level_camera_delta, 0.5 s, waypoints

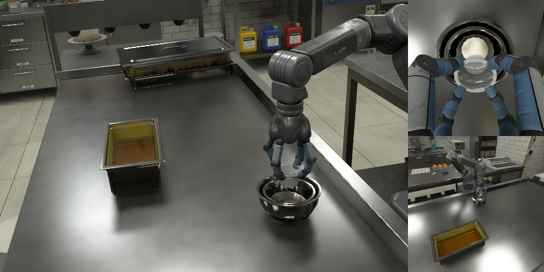R 168 559 986, 0 100 0, 75 0 -66, 47, tips 0 -32 146, 31 0 146, 0 30 146, -32 -1 147. Camera 684, -3 42 91, 100 7 0

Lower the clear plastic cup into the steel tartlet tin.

R496547502500501500485t500504499i495500499m500494498r505500499
